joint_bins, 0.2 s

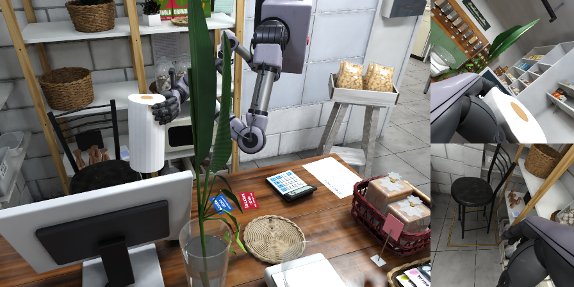R joints -1 24 137 -147 109 -153, 319 -168 204, -28 18 -94, 96 2 -28, 96, tips 15 -12 123, 26 105 124, 5 106 125, -16 106 122, -40 102 103. L joints -3 31 137 109 109 -45, 375 512 396, 61 79 1, 79 -61 -10, 82, tips 15 8 124, 24 -89 126, 5 -90 125, -15 -90 121, -36 -85 109. Torso joints 669. Base. Camera -58 1345 838, 21 -82 -54, -97 -25 -1

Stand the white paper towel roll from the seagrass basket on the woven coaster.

128 127 128 127 128 128 255 128 128 128 128 128 128 128 128 128 128 128 128 128 128 128 128 129 128 128 128 128 179 128 128 128 128 128 128 128 128 128 128 128 128 128 128 128 128 102 102 152
